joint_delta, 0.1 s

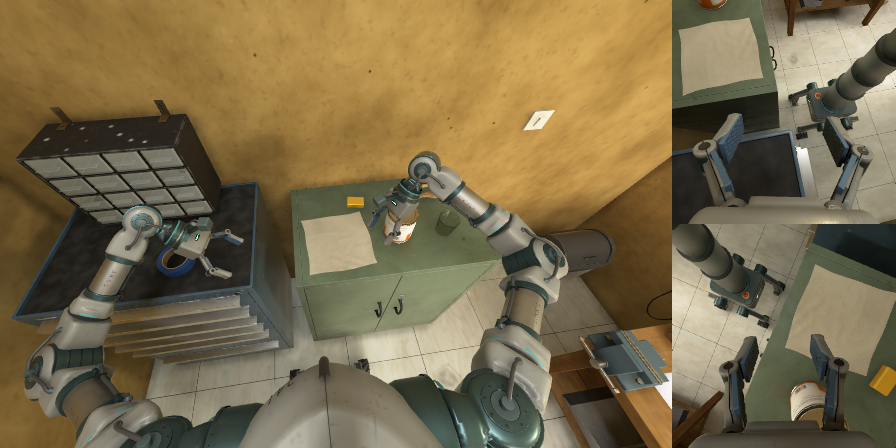R joints 78 50 -63 99 -69 96 -64, 455 -190 385, -20 43 -88, 90 43 0, 60. L joints 52 56 -35 105 -66 93 -57, 425 212 386, -15 -69 -71, -98 21 0, 88. Torso joints 427. Base. Head -8 54. Camera 67 -10 991, 58 -8 -81, -14 -99 0

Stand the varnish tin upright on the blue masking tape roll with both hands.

R500499499499500500501500 L500500500499500501498500 B499440500 E501500
